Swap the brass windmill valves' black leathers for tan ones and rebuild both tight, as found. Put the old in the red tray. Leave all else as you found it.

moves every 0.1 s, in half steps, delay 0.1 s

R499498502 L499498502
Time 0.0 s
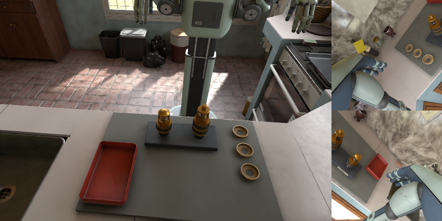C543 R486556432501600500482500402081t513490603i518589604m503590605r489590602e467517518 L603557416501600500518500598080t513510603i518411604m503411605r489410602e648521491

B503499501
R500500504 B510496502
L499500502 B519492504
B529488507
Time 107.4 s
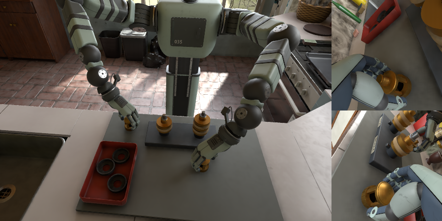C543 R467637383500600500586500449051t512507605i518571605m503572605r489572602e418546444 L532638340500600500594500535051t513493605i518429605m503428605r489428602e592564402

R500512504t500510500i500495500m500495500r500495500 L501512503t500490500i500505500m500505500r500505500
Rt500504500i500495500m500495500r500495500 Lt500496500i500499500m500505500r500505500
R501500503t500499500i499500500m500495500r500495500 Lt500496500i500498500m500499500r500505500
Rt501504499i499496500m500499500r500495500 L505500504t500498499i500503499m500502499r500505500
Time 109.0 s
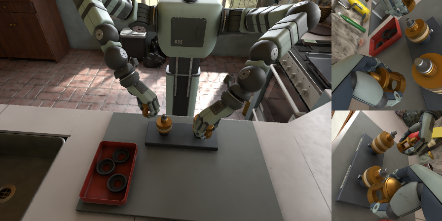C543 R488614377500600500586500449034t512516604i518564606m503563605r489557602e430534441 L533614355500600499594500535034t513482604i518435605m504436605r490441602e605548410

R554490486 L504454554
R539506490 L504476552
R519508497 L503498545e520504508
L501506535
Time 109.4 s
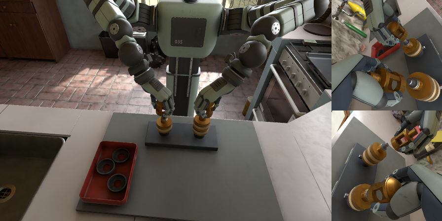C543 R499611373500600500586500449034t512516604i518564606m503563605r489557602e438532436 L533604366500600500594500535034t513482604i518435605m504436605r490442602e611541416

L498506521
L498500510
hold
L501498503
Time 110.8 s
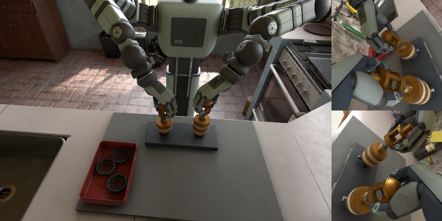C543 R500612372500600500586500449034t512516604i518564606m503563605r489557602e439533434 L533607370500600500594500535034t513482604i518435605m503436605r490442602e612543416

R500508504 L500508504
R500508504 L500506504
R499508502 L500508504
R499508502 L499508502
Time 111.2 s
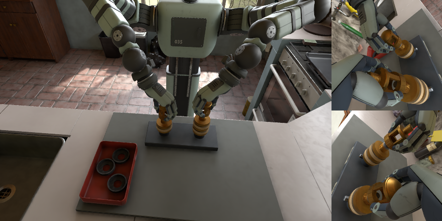C543 R500615372500600500586500449034t512516604i518564606m503563605r489557602e439534433 L533609370500600500594500535034t513482604i518435605m503436605r490442602e612544416

R499508502 L499508502
R500508504 L499506502
R500508504 L500508504
R500508504 L500508504
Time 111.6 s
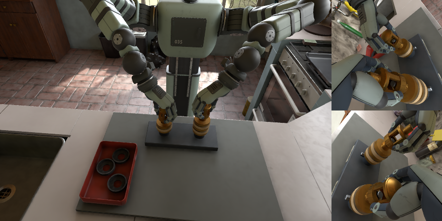C543 R500617372500600500586500449034t512516604i518564606m503563605r489557602e439535433 L533611369500600500594500535034t513482604i518435605m503436605r490442602e612545415

R498512504 L501508503
R498514504 L499508502
R498518504t503516496i499488497 L499508502
R498516504 L499506502
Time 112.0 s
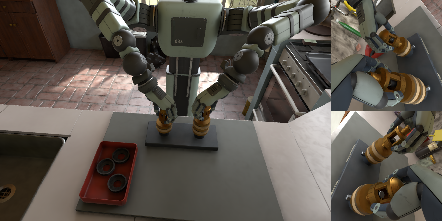C543 R500618372500600500586500449034t511516604i518564606m503563605r489557602e439535432 L533613370500600500594500535034t513482604i518435605m503436605r490442602e612546415

R498494504 L501494503
hold
hold
hold
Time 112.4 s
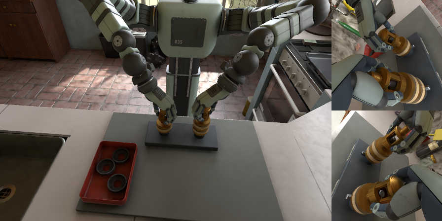C543 R500618372500600500586500449034t513516604i517564605m503562605r489557602e439535432 L533614370500600500594500535034t513482604i518435605m503436605r490442602e612546415

hold
hold
R500490504 L500486504
R500482504 L500480504
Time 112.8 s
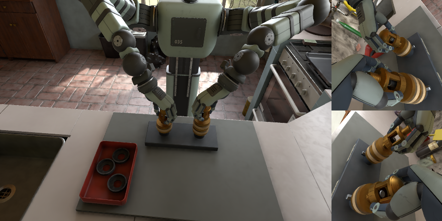C543 R500618372500600500586500449034t513516604i517564605m503562605r489557602e439535432 L533613370500600500594500535034t513482604i518435605m503436605r490442602e613546415

R501474503 L499470502
R499468502 L499464502
R498470504 L501468503
R500478504 L500476504
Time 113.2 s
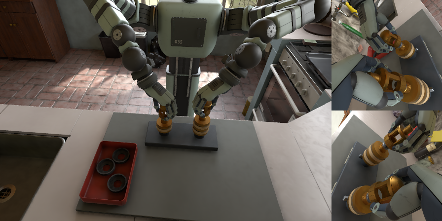C543 R500613372500600500586500449034t513516604i517564605m503562605r489557602e439533434 L533607370500600500594500535034t513482604i518435605m503436605r490442602e612543416

L500486504
R501494503
hold
L499496502
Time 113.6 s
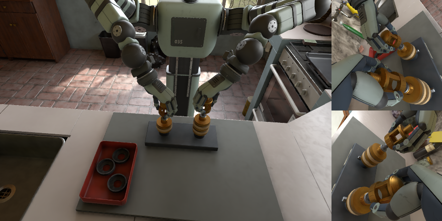C543 R500611373500600500586500449034t513516604i517564605m503562605r489557602e439532435 L533605370500600500594500535034t513482604i518435605m503436605r490442602e612542417

hold
R496498505 L499498502
R493502506t501516497i500488498 L501502503
R494506504 L501506503
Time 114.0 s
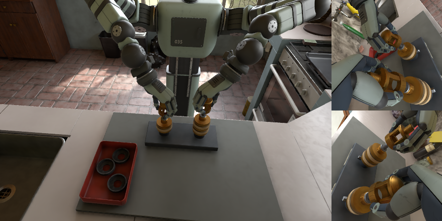C543 R500611373500600500586500449034t513516604i517564605m503562605r489557602e439532435 L533605369500600500594500535034t513482604i518435605m503436605r490442602e612542417

R497508503 L499508502
R498508504 L499510502
R500510504 L501510503
R501510503 L501508503
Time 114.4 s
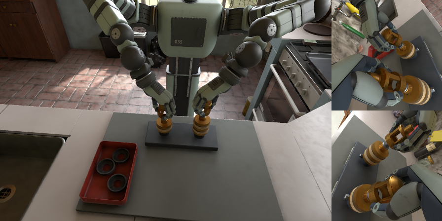C543 R499613373500600500586500449034t513516604i518564605m503562605r489557602e438533435 L533608369500600500594500535034t513482604i518435605m503436605r490442602e612543416

R501508503 L501508503
R501508503 L501508503
R500510504 L500510504
R500510504 L500508504
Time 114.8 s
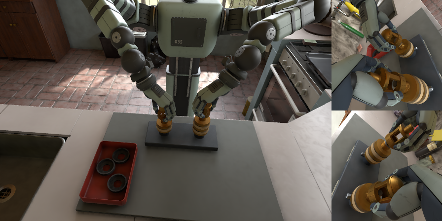C543 R499616373500600500586500449034t513516604i518564605m503562605r489557602e438534434 L533610369500600500594500535034t513482604i518435605m503436605r490442602e612544416

R499508502 L500508504
R499508502 L499508502
R498512504 L499510502
R498516504 L500510500
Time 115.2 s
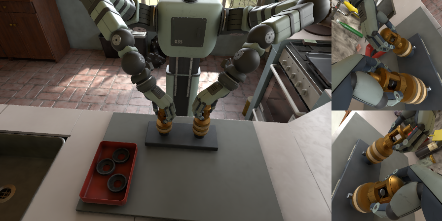C543 R499617373500600500586499449034t512516604i518563605m503562604r489557602e438535433 L533612370500600500594500535034t513482604i518435605m503436605r490442602e612545415

R499516502 L500508500
hold
R499498502500500500500
R499496502
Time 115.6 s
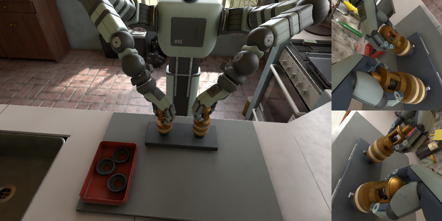C543 R499619373501600499586499449034t512516604i518563605m503561604r489557602e438536432 L533614370500600500594500535034t513482604i518435605m503436605r490442602e612545415

hold
hold
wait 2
R501492503 L501488503
R500482504 L501478503
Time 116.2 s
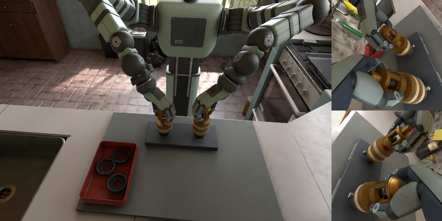C543 R499619373501600499586499449034t512516604i518563605m503562604r489557602e438535432 L533614369500600500594500535034t514482604i518435605m503436605r490442602e612545415

R500470504 L501466503
R502464505500500500500 L500456504
R502468505 L502462505t499490498i499511499m500504500r500502500
R501476503 L498464504t499493498i500507499
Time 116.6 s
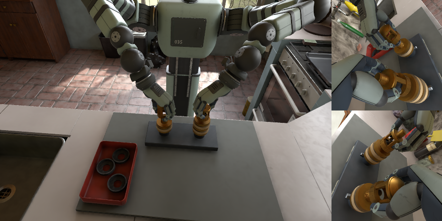C543 R499614373501600500586499449034t512516604i518564605m503562605r489557602e438533434 L533610369500600500593500535023t515475603i517439604m504440605r490442602e612543416

R498484504 L496468505t499494499i500507499m500504499
Lt500494499i500507499m500502499
Lt500495499i500506499
Lt500495499m500502499
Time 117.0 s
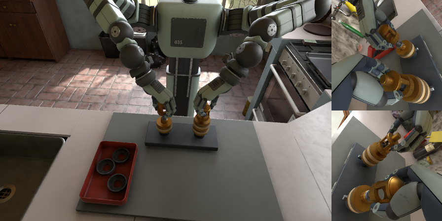C543 R499611373501600500586500449034t512516604i518564605m503562605r489557602e438532436 L533607369501600500594499535032t513482605i518436606m503439606r490444602e612542417

Lt500495499i500504499m500501499
Li500502500m500501500r500501500
Lt500501500
R498500499 Li500499500
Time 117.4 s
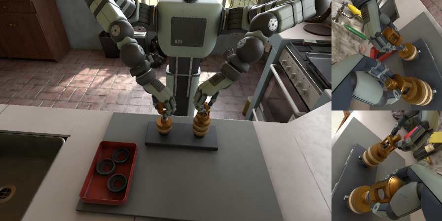C543 R499611373501600500586499449034t512516604i518564605m503562605r489557602e438532435 L533604370499600499594501535026t513479604i518441605m503439605r490444602e612541417

Lt500501500
L504506502501500498500
hold
hold
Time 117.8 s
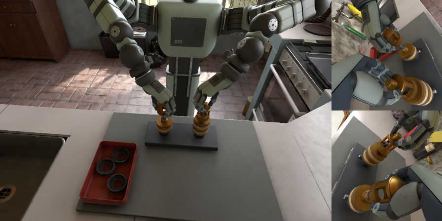C543 R499612373500600500586500449034t512516604i518564605m503562605r489557602e438532435 L532604369499600500594501535026t513479604i518441605m503439605r490445602e612541417

R504502500t501520495i499485496m501496499 L503502503t500502501i500498501m500499500r500498500
R507510499t501521495m501495499 L505498504t500507501i500493501m500495500r500492501
R504516500t502522494i499484496m501494499r500499500 L505496504t500512501i500489501m500490500r500485500
R502518501m500494499 L502496505t500513500i500489500m500489500r500486500
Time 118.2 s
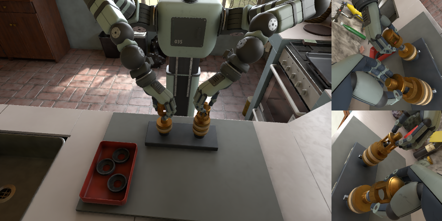C543 R500613373501600500586500449034t512516604i518563605m504562605r489557602e439533434 L533604370500600500594500535030t513481605i518439605m503438605r490443602e612541417

R501518503 Lr500489499
R500514504 L500502506
R500506504 L500512504
Rt503520496i499486497m501495499 L501522503
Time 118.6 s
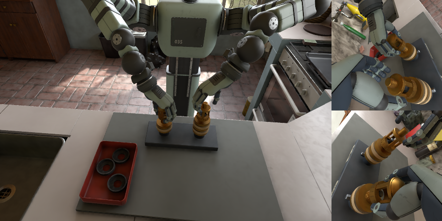C543 R500617372501600500586500449033t511517604i518563605m503562605r489556602e439534433 L533604370500600500594500535053t513494605i518428605m503427605r489428602e612540418

Rt503518496 L501532503
R499498502t502517497i500487498m500496499 L501536503
Rt502515497i500488498 L501534503
Rt501513498i500489498m500497499 L499526502
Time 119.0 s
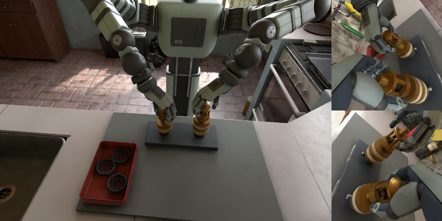C543 R500617372501600500586500449034t512516604i518563605m504562605r489556602e439534433 L533609370500600500594500535054t513494605i518428605m503427605r489427602e612543416

Rt501512498i499490498 L498514504
Rt501511498i499491498m501498499
Rt501511498 L500500504
hold
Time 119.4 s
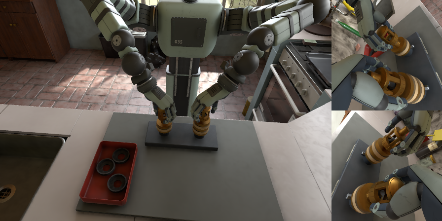C543 R500617372501600500586500449034t512515605i518563605m503562605r489556602e439535433 L533614370500600500594500535054t513494605i518428605m503427605r489427602e612545415

Rt502514497i499489498m500497499
Rt502517496i499488497m500496499
R501496503t502519496i499487497
Rt502519496i499486497m500495499
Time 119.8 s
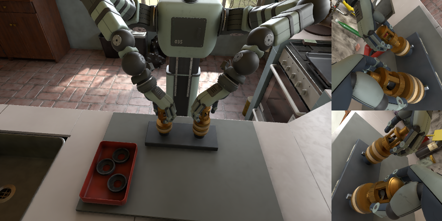C543 R500617372501600500586500449034t512516605i518563605m504562605r489556602e439535433 L533614370500600500594500535054t513494605i518428605m503427605r489427602e612545415

hold
R501496503
hold
R501496503t502517496i500487497m500496499
R500498504t502520495i500485497m500495498 Lt500496500i500504500m500504500r500504500
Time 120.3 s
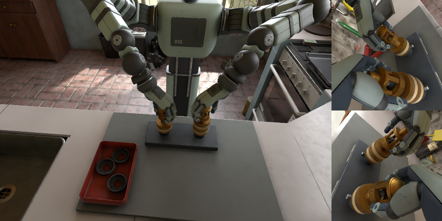C543 R500617372501600500586500449034t512516605i518563605m503561605r489556602e439534433 L533614370500600500594500535054t513494605i518428605m503427605r489427602e612545415

R498502504t502521495 Lt500493500i500507500m500507500r500507500
R499504502 Lt500490500m500510500r500510500
R499504502m501495499 Lt500496500i500505500m500505500r500505500
R501504503 Lt500496500i499500500m500501500r500505500
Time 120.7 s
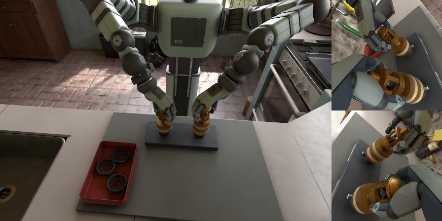C543 R500618372501600500586499449033t512516605i518563605m503561605r489556602e439535432 L533614370500600500594500535043t513488605i518433605m503433606r489433602e612545415

R500506504 Lt500497500
R500506504 L503498503t500496499i500503499m500503499r500504500
R501504503 Lt500489498i500508499m500506499
R501504503t502519496 Lt501481495i500513498m500508498
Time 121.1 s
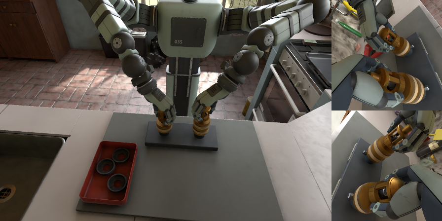C543 R500619373501600500586499449033t513516605i519563605m504562605r489556602e439535432 L533614370500600500594500535038t513484605i517433605m503434606r490438602e612545415

R501504503 Lt501481495i499513498m501508498
R501504503 Lt501480495i499514498m501510498r500501500
Rt502518496i499486497 Lt501480495i499515498r500502500
Rt502517496m500495498
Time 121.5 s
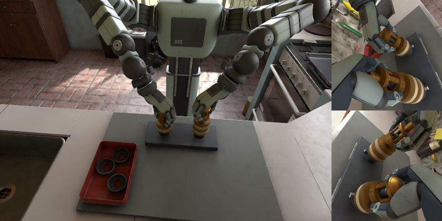C543 R500621372500600500586500449033t512516605i519563605m504562605r489556602e439536431 L533614370500600500594500535034t513482604i518435605m503435605r490440602e612545415

Rt502516496i499487497
hold
R500498504500518500500t502516497m500496499 L502498501500518500500t501483496i500512498m500508498
R500498504500552500500 L502500501500552500500
R500498504500578500500 L502500501500576500500t500484496
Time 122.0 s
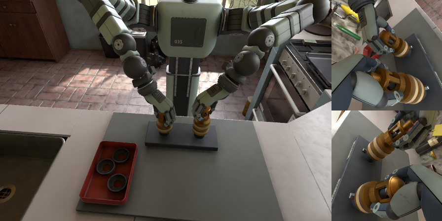C543 R500621372500600500581500441034t512517604i518563605m503562605r489556602e439536431 L533614370500600500597500526034t514482604i518435606m503435606r490442602e612545415

R501500503498586499500e535480495 L502500501500586500500
R501500503498586499500 L502500501500588500500i499511498
R501500503500586500500t504517496 L502500501500586500500t500485496
R499500502499586502500 L502502501500586500500
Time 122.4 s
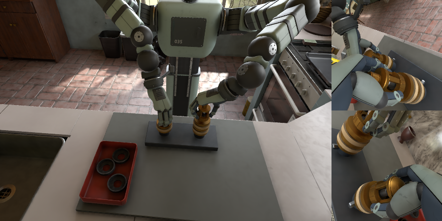C543 R500621373500600500533500406034t512516604i519563605m503562605r489556602e446531431 L533614370500600500594500466034t513482604i518435606m503435606r490442602e602544411

R500500500497588501500 L500502500500586500500
R500502500498570499500t501509499i499493499m500498499 L500502500500568500500t500492499i500506499m501504499
R500502500498538499500t499500500i500501500m500501500 L502502501500536500500t500499500i501500500m500500501
R500500500500488500500r500501500 L501502503500488500500t500501500i500499500m500499500r500499500
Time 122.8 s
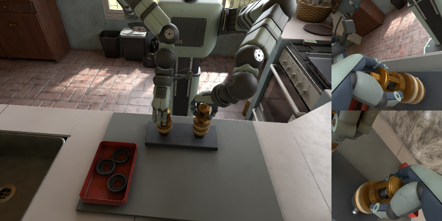C543 R500621373500600500480500402034t512515605i518563605m503561605r489556602e465527428 L533614369499600500564500423035t513483604i518435605m503435606r490442602e583543408

R502500501500436500500t500501500m500502500e421512508 L500500504501436498500m500499500
R501498503500402500500t500501500i500501500r500502500 L502498505501402498500t500501500i499499500r500498500e615516511
R498496504500392500500t499500500i500502500m500502500r500502500 L502496505498390499500i500499500m500499500r500498500
R498494504501388498500t500497500i500505500m500505500r500505500 L500496504498388499500t500503500i500497500m500497500r500496500
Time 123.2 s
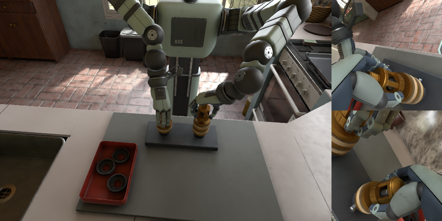C543 R500621373499600500527501404038t512513605i519565605m503564605r489558602e453529430 L533614370500600501592500460039t513484604i518432605m503433606r490440602e595544409

R501492503501386498500t500496500m500504500 L500494506500386500500i500497500m500497499
R502494501499382497500i500502500r500504500 L498496506499386502500
R502494501499382497500t500499500i500499500r500506500 L498498504497386501500t500503500i499500500m500501500r500498500
R499494502501384498500t501500500i499498500r500506500 L497498501500386500500i500502500r500495500e482480501
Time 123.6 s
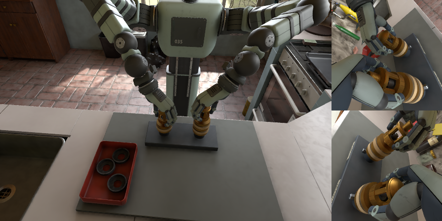C543 R500620373499600500589500454046t512510605i519569605m503568605r489563602e440535431 L533614370500600500592500540044t513487604i518430605m503430605r490437602e612546415

R499494502501388498500i499499500 L497498501500386500500i500503500
R500498500501390498500t501504500i499498500m500498500r500496500 L495500502500388500500t499497501i501500500m501502500r500503500
R499498502501390498500t500505500i500495500m500495500 L495500502498390499500t499495501m501505500
R498498504500400500500t500505500 L495498502498400499500t500495500i500498500m500506500
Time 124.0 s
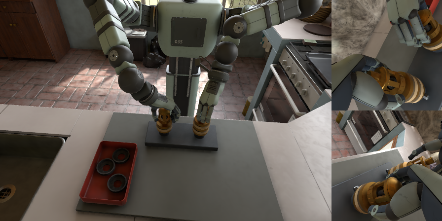C543 R500620372500600500595500532042t513512605i518567605m503567605r489565602e449540423 L532614370500600501535499594043t513487605i518431605m503432606r490435602e603539414

R500496504500436500500t500505500i500498500m500495500r500497500 L497498501498436499500t500498500i500501500m500501500e411476500
Rm501500500r500497500 L498498504500474500500t500496499i500504500m500501499
R500498504t501509498i500494499m500499499 L501498503500494500500t501490498i500507500m500502499
R500498504500510500500t501515497i500490499m500497499 L501498503500508500500t501488498i500507500m500503499
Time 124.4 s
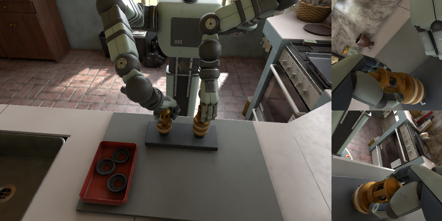C543 R500619372501600500576500565037t513515605i518566606m503564605r489561602e460544418 L532614370500600500498500600038t512484605i518432606m503434606r490438602e586533414

R500498504500548500500t501511498i500493499m500497499 L501500503500546500500t501488498i499507499m500506499
R500498504500586500500t502512498i500492499m500496500r500498500 L503498503500586500500t501486497i499507499r500502500
R500498504499606502500t502513498e418478542 L505498504500608500500t501485497i500508499m501506499
R502498505502612501500t503516496i499490498m500495499 L506498502500612500500t501487497i500506499m501505499
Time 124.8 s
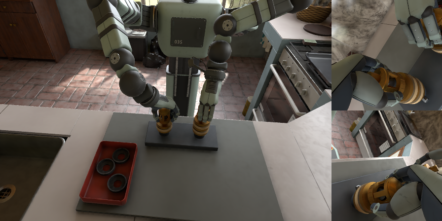C543 R500620372500600500596500530035t511516604i518564605m503563605r489559602e452541421 L532614370500600500537500593034t513482604i517434605m503435605r490439602e597535415

R500498506500614500500t503518496i499490498 L504498502500614500500i500507499
R500498506500614500500 L504498502499616502500t500486497i500509499m500506499
R500498506500616500500 L504498502499616502500t500484496m500507498
R502498505500616500500t504517496 L504498502499616502500
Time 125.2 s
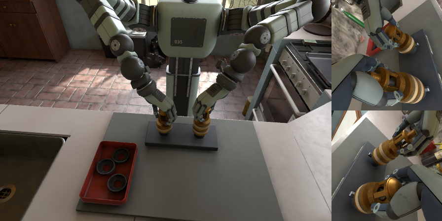C543 R500620373500600501587500451034t511517604i518564605m503563605r489558602e439537431 L533614370500600500593500537034t513482604i518434606m503435606r490440602e612543416

R502498505497614501500 L502498501500616500500i499510498
R502498505497612501500 L502500501500612500500t499485496
R501500503499612502500e605472477 L502500501500610500500
R502500501499610502500t503515497 L502500501500608500500t499487497i500509499m501506499
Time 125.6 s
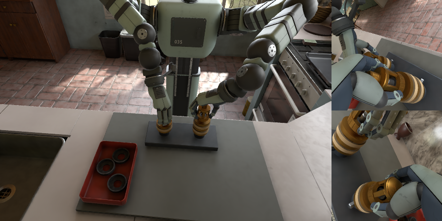C543 R500620373500600500525500403034t512517604i518565605m503563605r489558602e447529432 L533614369500600500591500458034t513481604i517434605m503435605r490440602e600543411

R502498501497580501500t501507499i500495500m500498500 L499500502500580500500t500494499i500504500m501503500
R502498501497538501500t499500500i500501500m500501500 L501500503t501500500i500501500m500501500
R502498501500480500500t499500500r500501500 L502500505501478498500t501501500i500499500m500500499r500499500
R501498503500428500500t500500499i500501500m500501500 L501498507501428498500m500499500
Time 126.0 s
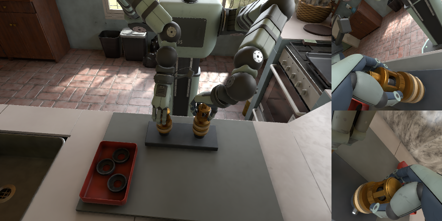C543 R500620373500600500481500402037t512515605i518565605m503563605r489558602e465527429 L533614369500600500564500423036t513482604i518433605m503434606r490440602e582543408

R498498504500400500500i500501500m500501500r500502500 L501498507500398500500t501501500i500499500m500499500r500498500
R498498504500392500500t500499500i500502500m500502500r500503500 L500496506500390500500t500502500i500498500m500499500r500497500e617518521
R501498503501388498500t500497500i500504500m500504500r500504500 L500494504500388500500t500503500i500497500m500498500r500496500
R502498501501386498500m500504500 L500496504500388500500i500498500
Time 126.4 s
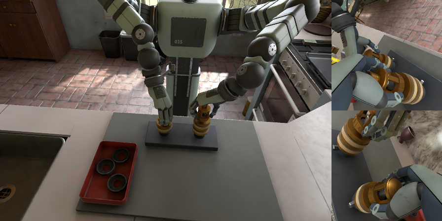C543 R500620373499600500548500413040t512514604i518567605m503566605r489561602e446530432 L533614370501600500599500484040t513485604i518431605m503432605r490437602e602544411

R500498500501384498500t500497500i500501500m500502500r500503500 L498498504498386499500i499500500m500499500r500499500
R500498500500382500500i500499500r500506500 L497498503498384499500i500502500e511490511
R499500502498384499500i500498500r500505500 L497498501499384502500
R500500500501388498500 L497500501499388502500t500503500m500501500r500497500
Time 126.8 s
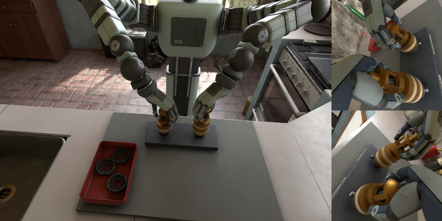C543 R500619373500600500597500477045t512511604i518569605m503568605r489566602e440536430 L533614370501600501579499561042t513486604i517431605m503431605r490435602e612543416

R500500500501390498500t500504500i500497500m501497500r500495500 L496500500498390499500t500497500i500501500m501504500r500503500
R499500502500390500500t500505500i500495500m501495500r500495500 L496500500498390499500t500496500m501505500r500504500
R498500504500406500500i500495500r500495500 L496498500498404499500m500505500
R500500504502446501500t500504500i500498500m500495500r500497500 L497498503500444500500t500497500m500503500e430492492
